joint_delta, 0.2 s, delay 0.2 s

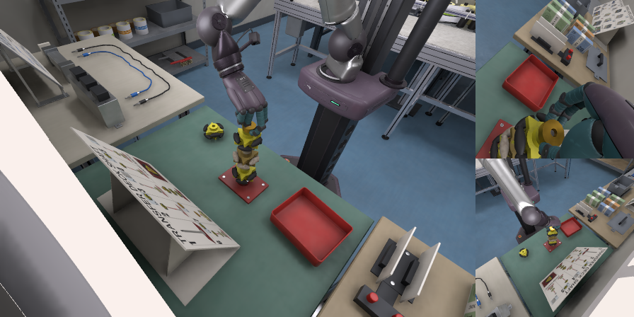R joints 27 35 31 88 22 67 -106, 520 62 249, 0 0 -100, -10 100 0, 26, tips 16 26 124, 24 66 125, 5 67 125, -10 43 56, -22 42 51. Torso joints 696. Camera 852 411 655, -44 -51 -74, -79 61 4

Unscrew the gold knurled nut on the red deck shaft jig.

R400636551294265827183485t498531488i498485495m500485494r500500499l501499501
